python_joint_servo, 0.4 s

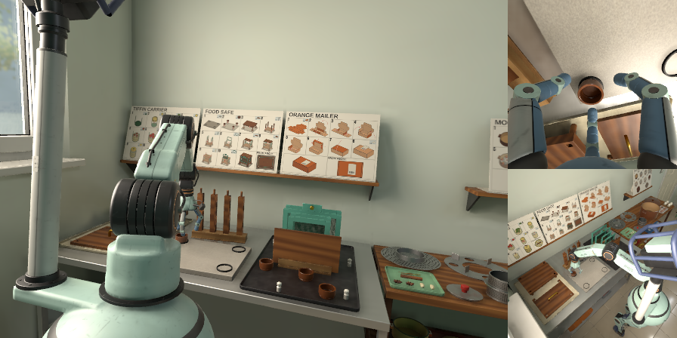R joints -21 56 65 -3 54 -110, 594 231 84, 1 0 -100, -68 73 -1, 73, tips 0 -44 147, 38 22 147, -38 22 147. Torso joints 307. Base. Camera -548 -367 533, 96 26 -14, 27 -96 5
arm.servo_j([-0.366, 0.970, 1.135, -0.049, 0.941, -1.925])
arm.gripper.move(0.073)
arm.move_thumb(0.000, -0.044, 0.147)
arm.move_index(0.038, 0.022, 0.147)
arm.move_middle(-0.038, 0.022, 0.147)
torso.move(0.307)
base.move(0.000, 0.000, 0.000)

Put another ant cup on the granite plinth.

arm.servo_j([-0.235, 0.783, 1.454, -0.036, 0.816, -1.929])
arm.gripper.move(0.074)
arm.move_thumb(0.000, -0.045, 0.147)
arm.move_index(0.039, 0.022, 0.147)
arm.move_middle(-0.039, 0.023, 0.147)
